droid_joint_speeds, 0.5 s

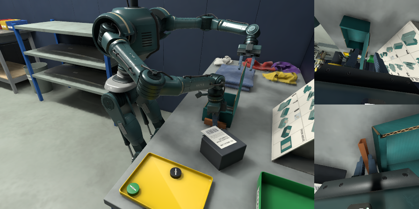R joints 65 28 -84 84 61 -78 60, 518 -120 825, 15 -1 -99, 3 100 -1, 11. L joints 90 42 -94 66 129 -71 -75, 581 185 1011, 2 -64 -77, 100 0 3, 44. Torso joints 418. Base. Camera 594 -869 1341, -39 77 -50, 89 45 0

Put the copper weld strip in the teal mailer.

[0.12, 0.04, 0.02, 0.11, 0.10, -0.12, 0.03, 1.00, 0.00, 0.00, 0.00, 0.00, 0.00, 0.00, 0.00, 0.60, 0.001, 0.000, 0.000, 0.000]
